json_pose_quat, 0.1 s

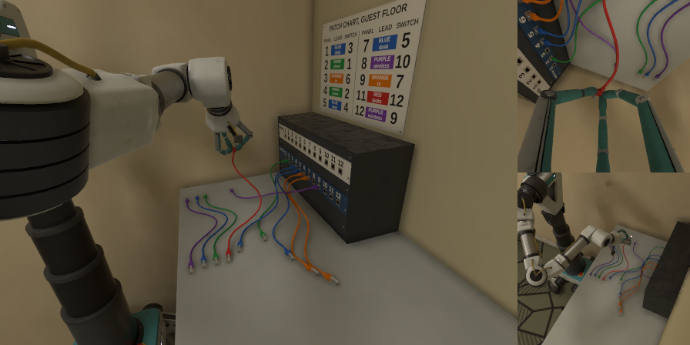R 494 43 1034, 17 67 -72, -97 26 2, 7, tips 0 -21 198, 4 1 199, -4 0 199. Base. Camera 395 -685 1262, 22 89 -40, 96 -27 -6
{"arm": {"position": [0.494, 0.043, 1.034], "rotation": [0.291, -0.561, 0.738, 0.236], "gripper": 0.007, "thumb": [0.000, -0.021, 0.198], "index": [0.004, 0.001, 0.199], "middle": [-0.004, 0.000, 0.199]}, "base": [0.000, 0.000, 0.000]}

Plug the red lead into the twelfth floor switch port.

{"arm": {"position": [0.531, -0.005, 1.045], "rotation": [0.321, -0.484, 0.787, 0.210], "gripper": 0.011, "thumb": [0.000, -0.013, 0.196], "index": [-0.010, -0.006, 0.193], "middle": [0.010, -0.006, 0.193]}}
